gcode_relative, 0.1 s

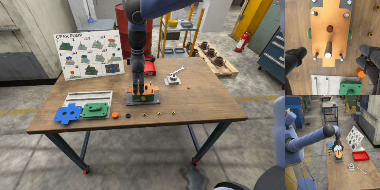R 684 -114 124, 0 2 -100, -99 15 0, 106, tips 0 -66 177, 15 63 178, -15 63 178. Base. Head -12 45. Camera 136 -23 587, 69 -15 -71, -21 -98 0

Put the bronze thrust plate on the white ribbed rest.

G91 G1 X0.9 Y-5.4 Z-11.2 A0.0 B0.0 C0.0 S106.4
